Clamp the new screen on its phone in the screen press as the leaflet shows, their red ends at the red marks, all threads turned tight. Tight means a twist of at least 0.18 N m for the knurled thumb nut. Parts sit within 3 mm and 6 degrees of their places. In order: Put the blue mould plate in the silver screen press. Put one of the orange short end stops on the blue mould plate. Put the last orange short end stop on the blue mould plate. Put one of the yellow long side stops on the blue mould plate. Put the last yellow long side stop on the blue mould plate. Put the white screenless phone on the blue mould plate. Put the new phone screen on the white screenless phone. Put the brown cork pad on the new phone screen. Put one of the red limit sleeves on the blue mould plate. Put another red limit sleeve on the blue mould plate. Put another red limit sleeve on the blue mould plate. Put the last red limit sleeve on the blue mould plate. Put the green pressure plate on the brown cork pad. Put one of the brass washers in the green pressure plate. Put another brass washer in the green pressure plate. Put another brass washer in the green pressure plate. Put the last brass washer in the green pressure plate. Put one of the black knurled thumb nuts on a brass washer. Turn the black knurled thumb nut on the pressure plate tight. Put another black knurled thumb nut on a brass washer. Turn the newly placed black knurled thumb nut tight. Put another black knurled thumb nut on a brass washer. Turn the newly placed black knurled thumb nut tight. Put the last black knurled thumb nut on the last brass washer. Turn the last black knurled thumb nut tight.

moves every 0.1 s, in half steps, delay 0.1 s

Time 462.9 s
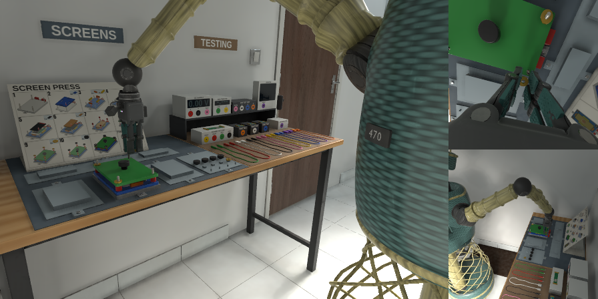C517 R427568473501600500434501575015e508424489

R492502496
hold
hold
hold
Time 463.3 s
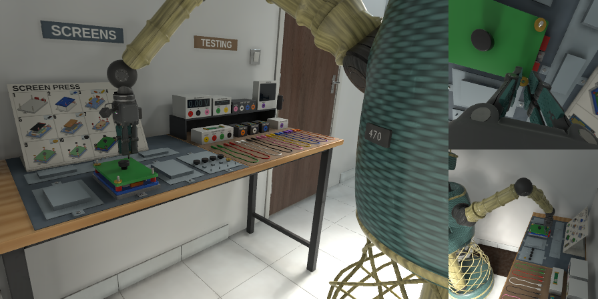C517 R424569472500600500434500575015e506425488

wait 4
R502500499
R502504499
R500508500
R500508500
